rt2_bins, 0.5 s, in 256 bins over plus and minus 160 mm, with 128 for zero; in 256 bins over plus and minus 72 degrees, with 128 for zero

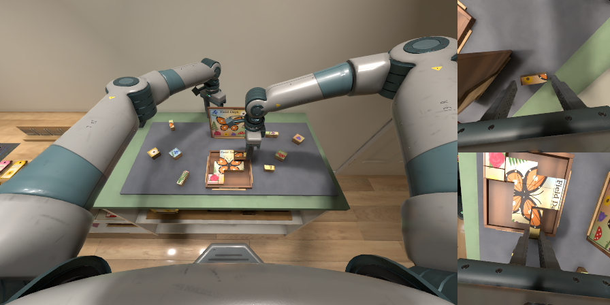R 532 -87 78, 0 0 -100, 100 -1 0, 20. L 782 73 65, 0 0 -100, 65 76 0, 78. Base. Head 0 52. Camera 132 -1 610, 61 0 -79, 0 -100 0

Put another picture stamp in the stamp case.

0 127 129 115 128 128 127 254 127 128 122 128 128 128 99 128 128 128 128 128
